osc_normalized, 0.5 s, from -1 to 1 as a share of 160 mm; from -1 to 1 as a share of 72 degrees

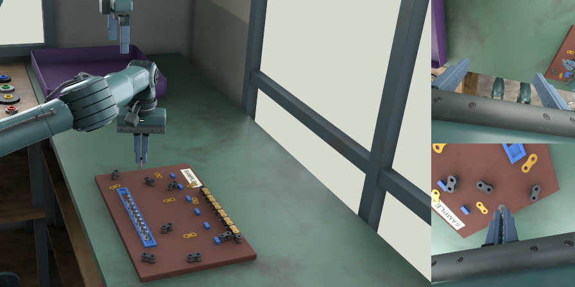R 494 -64 62, 0 -1 -100, -95 31 0, 4. L 508 202 266, 0 0 -100, 0 -100 0, 110. Base. Camera 127 -1281 727, 38 82 -44, 92 -39 7

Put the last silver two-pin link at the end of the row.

[-0.288, -0.428, 0.029, 0.004, 0.007, 0.179, 1.00, 0.000, 0.000, 0.000, 0.000, 0.000, 0.000, -1.00, 0.000, 0.000, 0.000]
